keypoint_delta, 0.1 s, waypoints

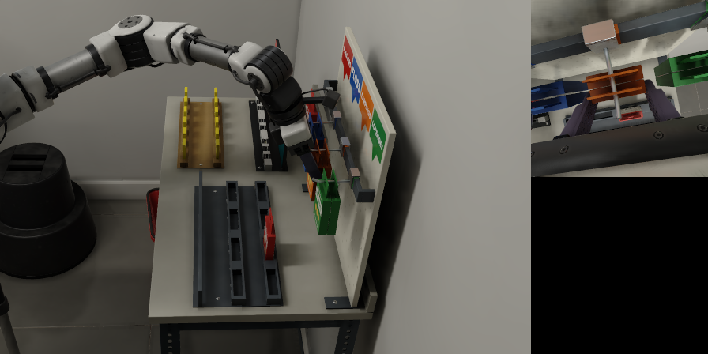R 138 724 992, 44 90 3, 8 -1 -100, 64. Base. Camera 971, 4 61 79, 100 -6 0

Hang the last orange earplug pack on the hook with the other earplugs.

R500500500498499516501499484 B500500500
